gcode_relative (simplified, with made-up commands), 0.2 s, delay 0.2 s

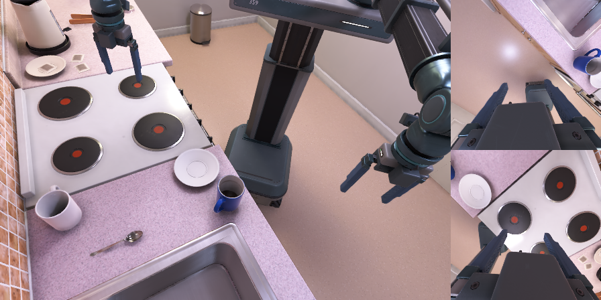R 591 -491 1176, 0 0 -100, 0 -100 0, 80. L 775 178 1176, 0 0 -100, 0 -100 0, 80. Camera 1114 -101 1634, -61 -8 -79, -25 96 10

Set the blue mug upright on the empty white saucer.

T1 G91 G1 X2.8 Y8.2 Z-0.1 A-0.5 B-1.3 C0.0 S50.0
